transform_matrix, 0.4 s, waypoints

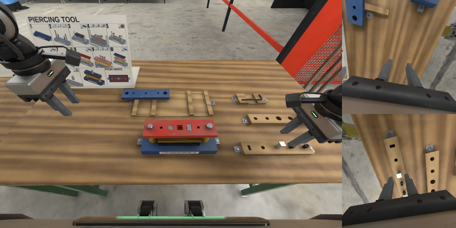R 291 -349 951, 0 0 -100, 100 0 0, 30. L 358 291 1012, 0 0 -100, -100 -1 0, 38. Base. Head 0 52. Camera 115 0 1284, 62 0 -79, 0 -100 0
right matrix: -0.001 1.000 -0.001 0.291 1.000 0.001 0.005 -0.349 0.005 -0.001 -1.000 0.951; gripper: 0.030
left matrix: 0.007 -1.000 -0.002 0.358 -1.000 -0.007 -0.004 0.291 0.004 0.002 -1.000 1.012; gripper: 0.038
base: 0.000 0.000 0.000
head: 0.001 0.908

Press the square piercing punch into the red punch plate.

right matrix: -0.012 1.000 -0.003 0.291 1.000 0.012 -0.002 -0.356 -0.002 -0.003 -1.000 0.939
left matrix: 0.023 -1.000 -0.007 0.358 -1.000 -0.023 -0.001 0.291 0.001 0.007 -1.000 1.012
